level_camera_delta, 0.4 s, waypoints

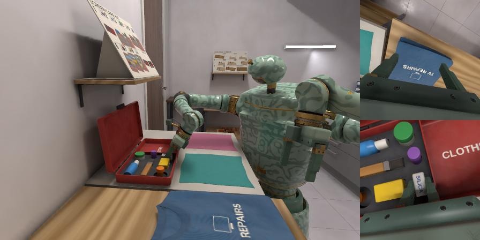R -57 389 874, -56 83 8, 12 -1 99, 25. L 316 259 500, -17 98 -11, 11 -9 -99, 96. Base. Camera 427, 0 24 97, 100 -1 0

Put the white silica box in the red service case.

R500501500500500500510 L500500500 B500500500
